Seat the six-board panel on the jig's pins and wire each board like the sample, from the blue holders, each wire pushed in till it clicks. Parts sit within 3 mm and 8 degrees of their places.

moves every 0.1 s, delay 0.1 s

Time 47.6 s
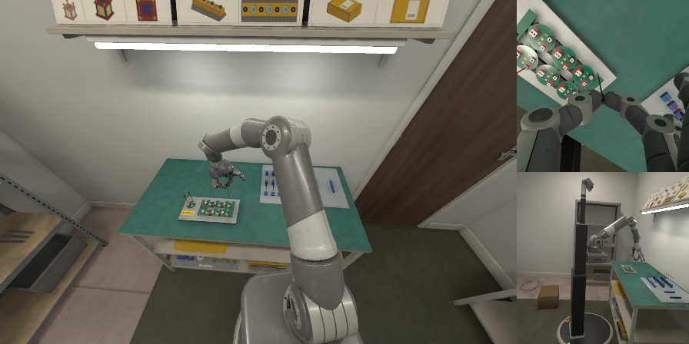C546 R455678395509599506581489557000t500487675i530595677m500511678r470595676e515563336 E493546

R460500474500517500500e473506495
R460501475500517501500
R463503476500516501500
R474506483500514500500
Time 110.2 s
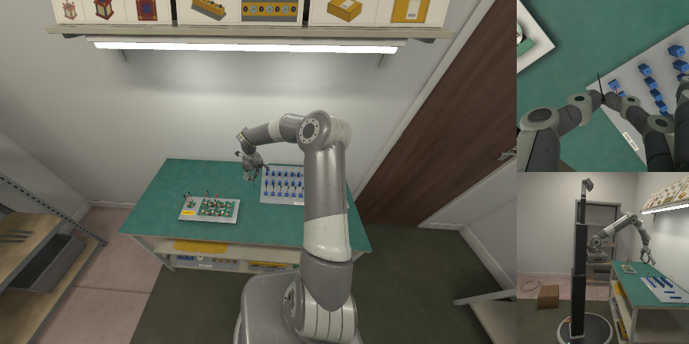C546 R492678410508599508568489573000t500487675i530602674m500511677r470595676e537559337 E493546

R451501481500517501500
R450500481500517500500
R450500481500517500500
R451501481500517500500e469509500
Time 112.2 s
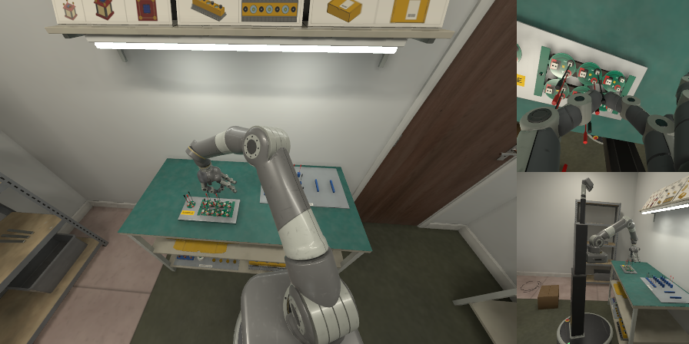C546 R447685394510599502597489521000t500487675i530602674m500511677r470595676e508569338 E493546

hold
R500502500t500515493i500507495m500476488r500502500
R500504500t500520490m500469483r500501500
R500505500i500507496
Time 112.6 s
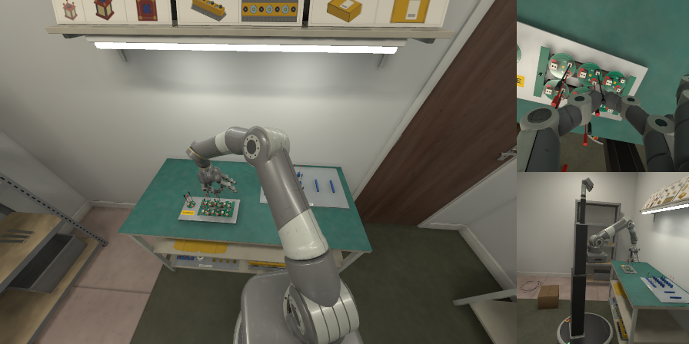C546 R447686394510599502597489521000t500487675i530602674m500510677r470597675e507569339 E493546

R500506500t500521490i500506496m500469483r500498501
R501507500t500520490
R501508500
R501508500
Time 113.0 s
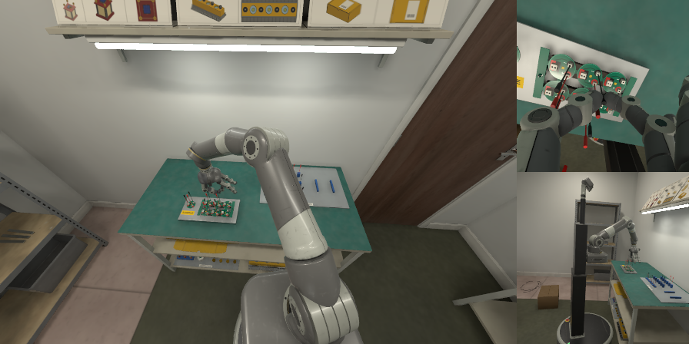C546 R446687394510599503597490521000t500488674i530604673m500511677r470595676e507570339 E493546

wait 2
R501504500t500510496i500502499m500483493
R501501500t500499500i500501500m500499500
R501500500t500499500m500501500
R501498500t500498500m500502500
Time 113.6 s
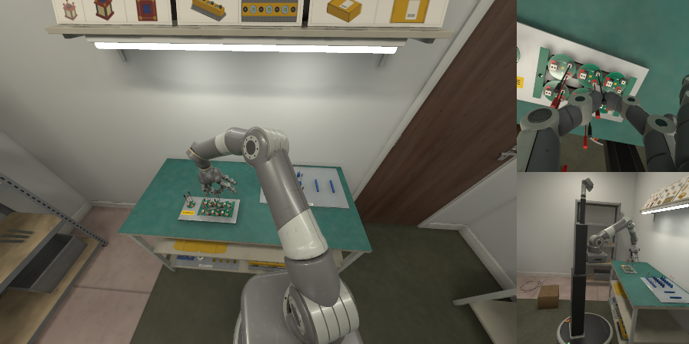C546 R447686394510599502597489521001t500487675i530603673m500512677r470595676e507570339 E493546

R500496500t500498500i500499501m500502500
R500494500i500501499m500502500r500502499
R500489500t500498500i500502499r500504498
R501483500i500505497r500507497
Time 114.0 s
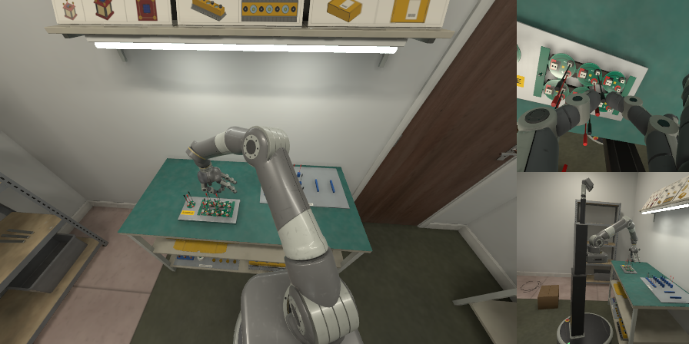C546 R447684394510599502597489521006t500485675i530603673m500514677r470595676e508568338 E493546

R504475501500497500500t500498500i500512492m500502500r500516491e507489495
R509471504500494500500t500497501r500516490e512487495
R524478512500492499500i500513490m500502501r500516489e518488497
R538489520500491499500i500510492r500514490
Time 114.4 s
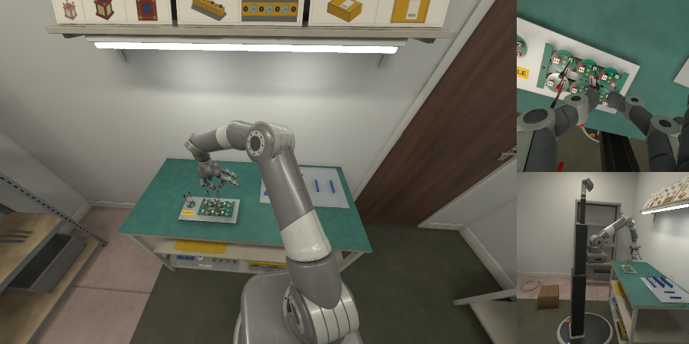C546 R450674396510599503596489527010t500482675i530614666m500516677r470611667e513562336 E493546

R545498523499491500500i500508493r500510492
R546503523500491500500t500499500r500506495
R546505523500490500500i500503497
R545505524500490500500i500504496r500505496e527503507
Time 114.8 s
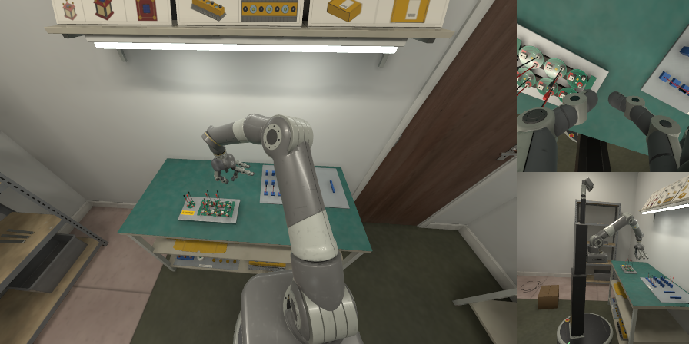C546 R470673405510599505591489541013t500481676i530621660m500517678r470621660e524561337 E493546

R546505524500491500500e527504507
R547506524500491500500r500503497e526504506
R546505523500491500500i500505496e524505505
R545505523500491500500e524506505
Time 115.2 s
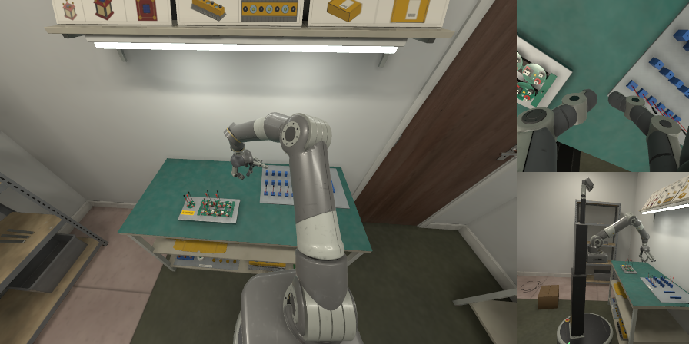C546 R490676415509599506584489554013t500481676i530622660m500517678r470625657e536563339 E493546

R545505523501490500500i500503497e524507505
R546505524501490499500e523509505
R546505523500491499500
R546505523500491500500
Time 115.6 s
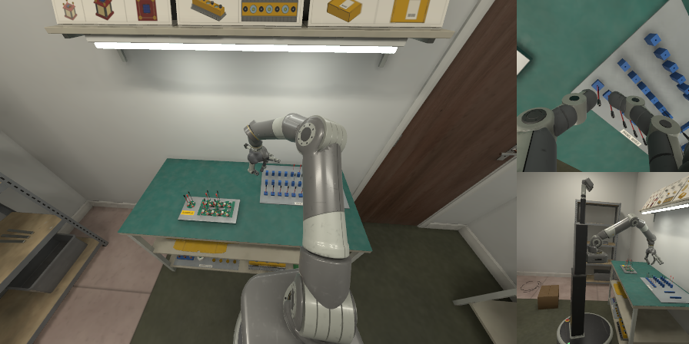C546 R508677424509599507575489565013t500481676i530625656m500517678r470625657e544565341 E493546

R546506524500491500500
R546505524501490500500
R545505523501490500500
R546505523501491500500e521519507
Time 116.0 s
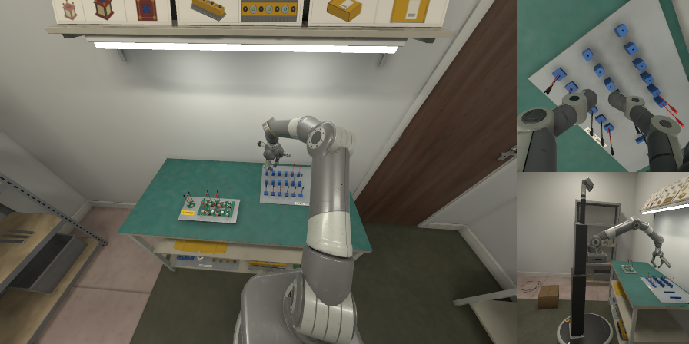C546 R531680436507599509563489577013t500481676i530625656m500517678r470625657e555573344 E493546

R546505524500491500500e520523507
R546505524500491500500e516524508
R543505523501491499500e513524507
R539505520501491499500
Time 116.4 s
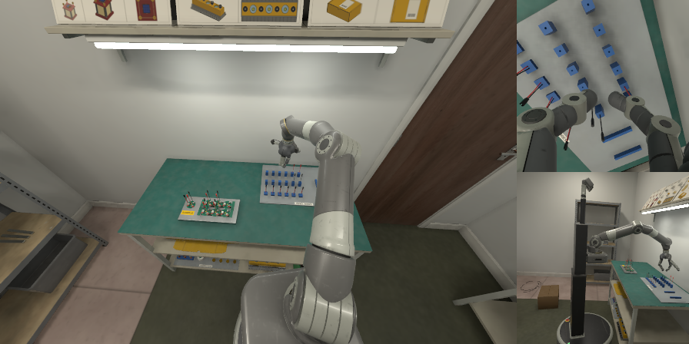C546 R551682446505599509552489585013t500481676i530625656m500517678r470625657e563584347 E493546

R530506515501492500500
R519505510501494500500
R508503504
R502500502500499499500
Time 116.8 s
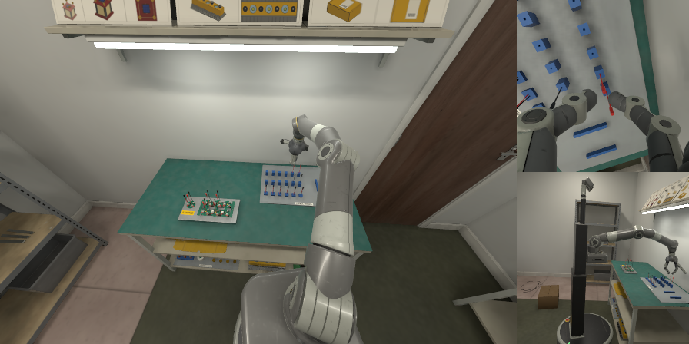C546 R562684451504599510543489590013t500481676i530623659m500517678r470625657e565590349 E493546

hold
Ri500505496
R500501501
R500504501i500506494
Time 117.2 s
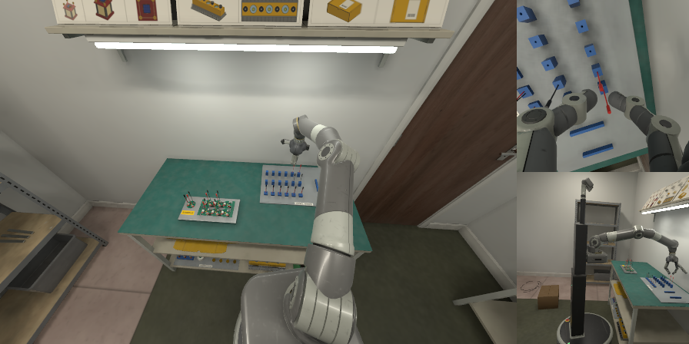C546 R563684452505599511542488590013t500481676i530621660m500517678r470625657e565590349 E493546

R500508501i500506494
R499513502499499500500i500507493
R499516502i500507494
R499514501i500508493
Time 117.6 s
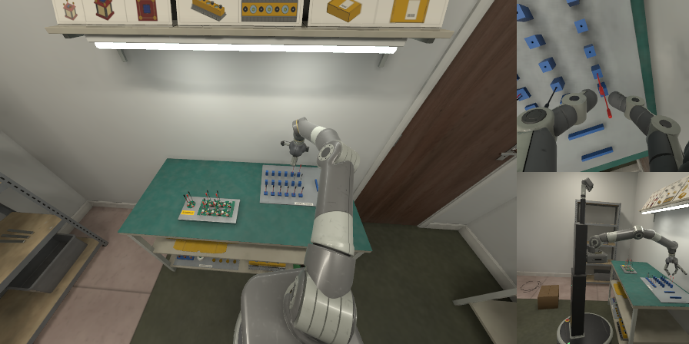C546 R563689452505599512541487590013t500481676i530622659m500517678r470625657e566591350 E493546

R500512502t500503500i500506495m500495500
R500508503498501500500t500504500i500503497
R500505503497502500500i500502498m500494500
R500503502t500504500m500494499
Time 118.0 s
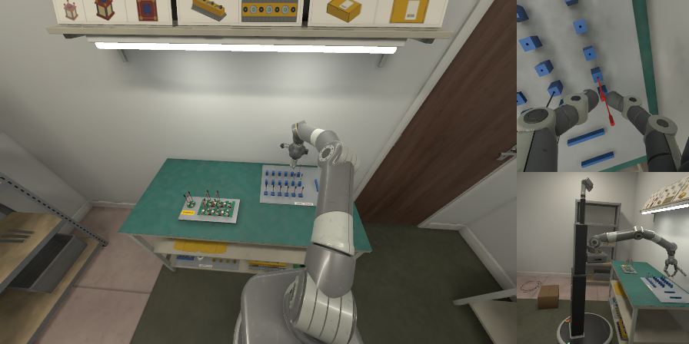C546 R563692452506599513542486590005t500484676i530621660m500513678r470625657e566592350 E493546

Rt500504501m500494500
Rt500501500i500504496m500498499
Rt500504498i500502499m500492496r500497502
Rt500508496i500495504m500486493r500493506
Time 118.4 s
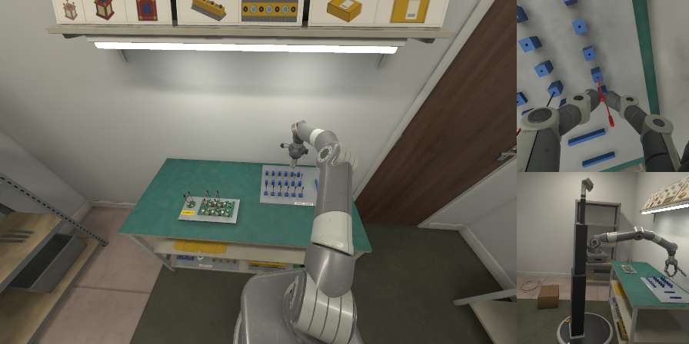C546 R563692452506599512542487590002t500485676i530620661m500510678r470624658e566593350 E493546

Rt500511495i500492506m500482492r500493506
R499497500i500492506m500483492r500492506
R499492499t500507497i500492505m500488495r500492506
R499488499t500504498i500492505m500493497r500492506
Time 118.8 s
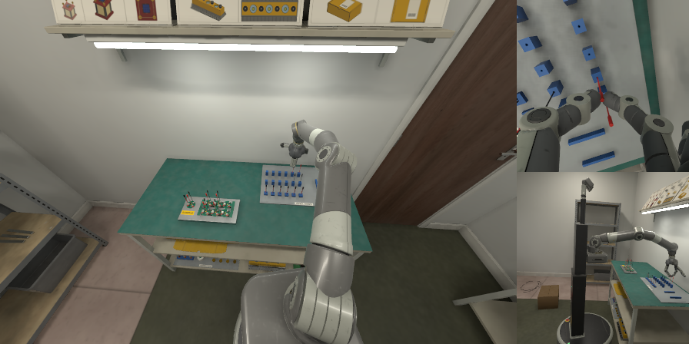C546 R563691452505599511542488590000t500486675i530613666m500509678r470616664e565594350 E493546

R499487500i500492505r500492505
R500486500i500492505r500492505
R500484499i500492505r500492505
R500478499500503500500i500494503r500492505
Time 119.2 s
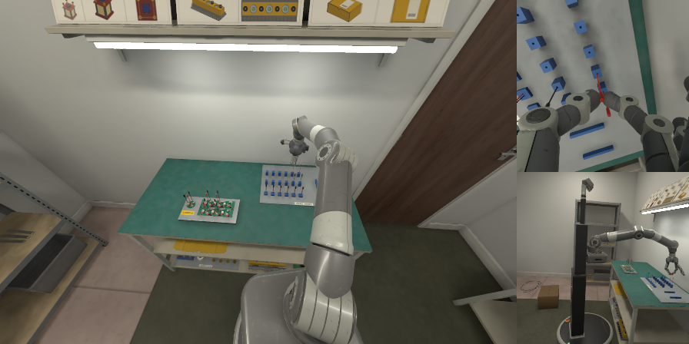C546 R563684452505599511542488590001t500485675i530602673m500510678r470605671e564590349 E493546

R498471499500506500500
R493462495499507500500
R488456490499508500500t500506498i500499500m500492497r500499500e496474490
R479459483500509500500t500507498i500498501m500490496r500499500
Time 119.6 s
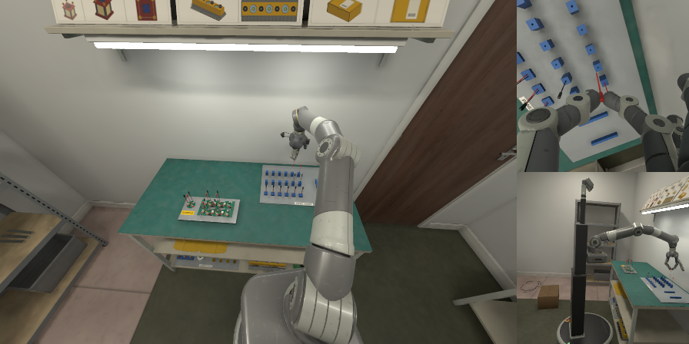C546 R560668450506599510552488585001t500485675i530598675m500510678r470599675e562581346 E493546

R471469476500509500500t500508497i500498501m500488495r500498500
R462483471499509500500t500509496i500498501m500486494r500496501
R459494469499509500500t500510496i500498501m500485493
R459503468499509500500t500511495m500483492r500498501
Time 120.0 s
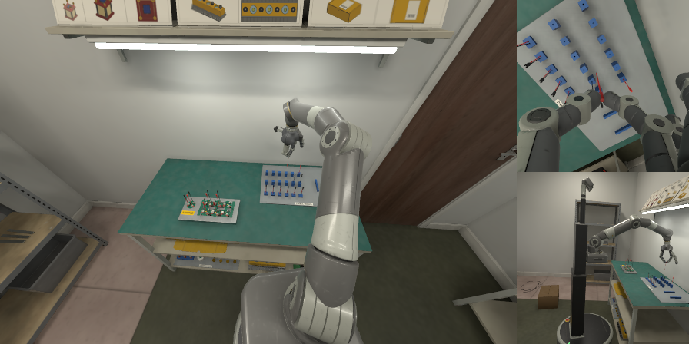C546 R547660440508599509562488578000t500486675i530596676m500509678r470596675e560568340 E493546

R460507468500509501500e491481487
R459509467500508501500e490484489
R459509467499508500500t500510496e487485491
R458509468499509500500
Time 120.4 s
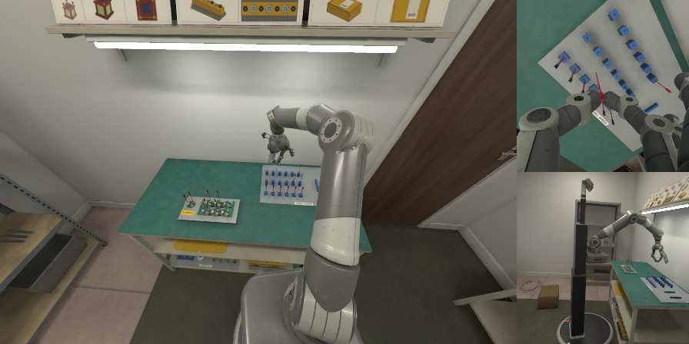C546 R526663424509599508573488567000t500486675i530595676m500509678r470595676e553557333 E493546

R459510468499509501500
R459510468500509501500
R459509468500508500500
R459509468499508500500
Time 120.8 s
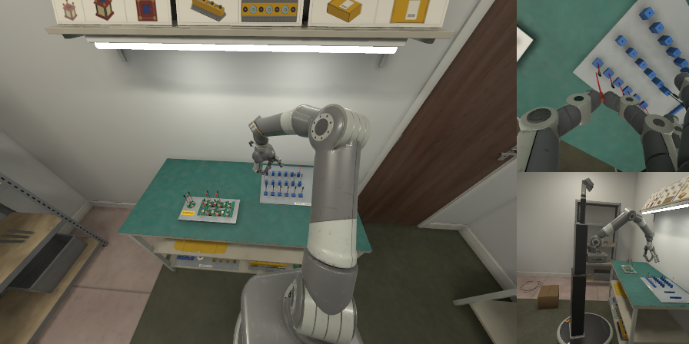C546 R510667411510599507581488558000t500486675i530595676m500509678r470595676e547553330 E493546

R460509468499509501500e484496496
R460509468500509501500e484497497
R460509468500508500500e480497497
R458509468500508500500e478498498
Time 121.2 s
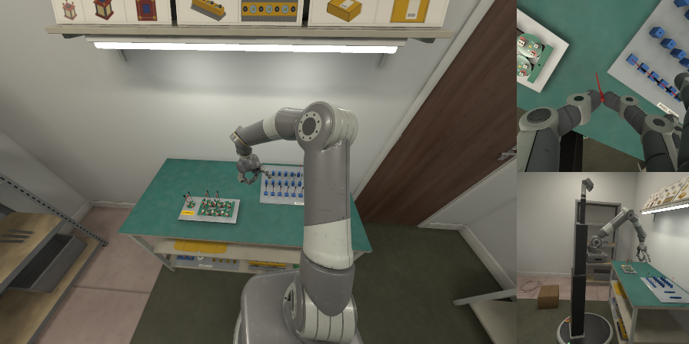C546 R489672396510599505589488545000t500486675i530595676m500509678r470595676e536550328 E493546

R458510468500509501500
R460510468500509501500
R460509468499509500500
R461510469499509500500
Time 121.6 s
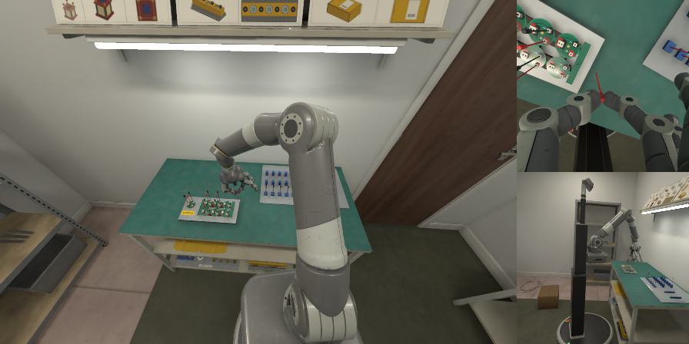C546 R471676382511599504594489532000t500486675i530595676m500509678r470595676e525550327 E493546

R465511473500508500500
R476511481500507501500e486506502
R487509489500505501500e494506504
R495506495
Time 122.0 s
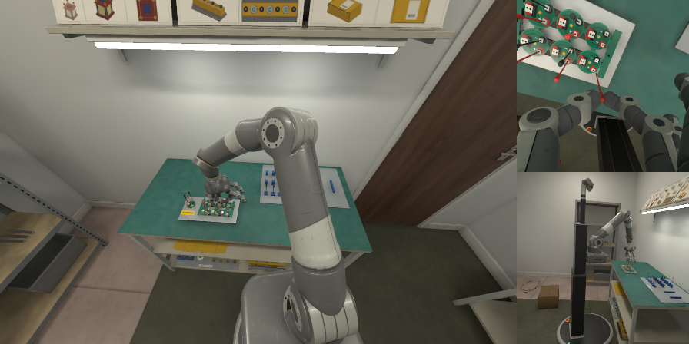C546 R460680373511599503597489521000t500486675i530595676m500509678r470595676e518552328 E493546

Rt500509497i500499500m500486494
Rt500505498m500491497r500499501
Rt500504498i500501500m500493497r500501500
Ri500502499
